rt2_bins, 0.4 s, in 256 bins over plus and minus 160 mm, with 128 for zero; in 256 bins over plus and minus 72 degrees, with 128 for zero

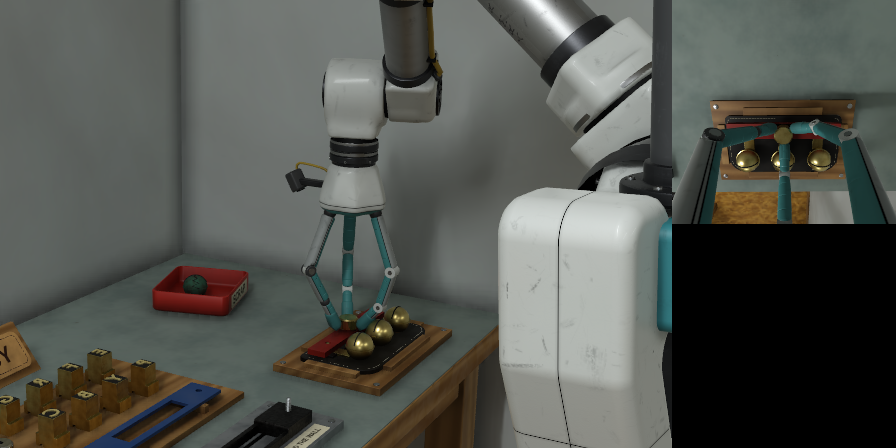R 538 -401 41, 0 0 -100, -38 -93 0, 22, tips 0 -18 200, 15 8 200, -14 9 200. Base. Camera -209 690 534, 56 -79 -27, -81 -58 3

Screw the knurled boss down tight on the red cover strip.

0 128 128 128 128 128 40 249 128 137 125 119 123 124 136 122 124 128 128 128
